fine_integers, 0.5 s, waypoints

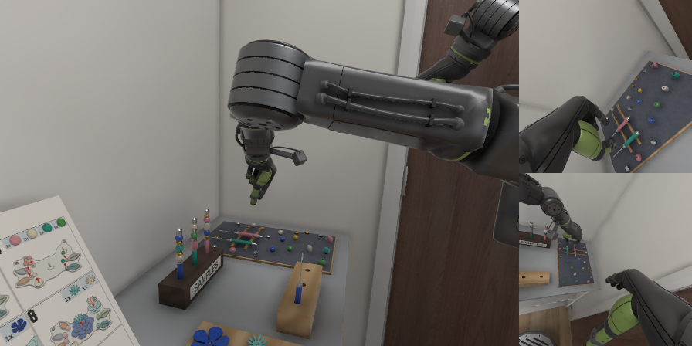R 294 42 368, 0 0 -100, 100 0 0, 96, tips 15 -12 123, 21 106 124, 4 106 125, -13 107 122, -28 104 102. L 584 254 163, 27 12 -95, -57 82 -6, 14, tips 15 -27 124, 15 -67 125, 7 -43 74, -10 -40 66, -21 -39 59. Base. Camera -87 693 404, 82 -54 -21, -55 -84 3
29414,4238,36803,-22206,-22202,42,9600,1494,-1202,12307,2111,10564,12424,395,10632,12533,-1255,10667,12163,-2815,10435,10223,58425,25356,16317,-8580,27063,438,1354,1501,-2682,12416,1523,-6727,12517,654,-4346,7377,-972,-4046,6613,-2139,-3891,5939,0,0,0

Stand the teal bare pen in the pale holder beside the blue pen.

29333,4299,36829,-22212,-22209,26,9600,1492,-1200,12307,2112,10562,12425,393,10631,12533,-1256,10666,12164,-2816,10434,10224,62608,27037,6861,-10755,29593,54,1356,1498,-2645,12439,1510,-6692,12509,644,-4386,7330,-974,-4049,6628,-2116,-3905,5855,-6,5,1
